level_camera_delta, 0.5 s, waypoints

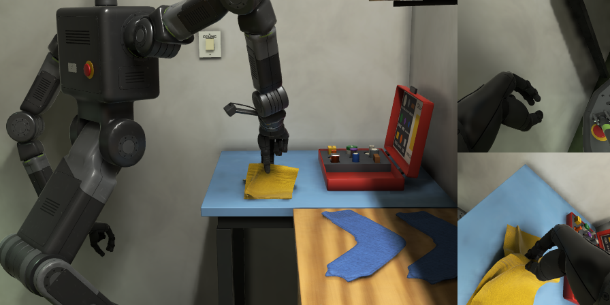R 93 413 1662, 0 100 1, 12 -1 99, 0, tips 14 35 125, 24 47 125, 6 50 126, -10 42 56, -22 41 51. L -435 786 2049, 18 96 21, -63 28 -72, 16, tips 15 -31 124, 23 -62 125, 7 -63 125, -10 -40 66, -21 -39 59. Base. Camera 1274, -1 22 98, 100 2 0

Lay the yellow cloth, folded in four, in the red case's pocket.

R504490500501503500501t506544476i492481490m498479487r499501499l501499501 L500500500500500500501t500500501i500500499m500499500r500500500l500500500 B500500500
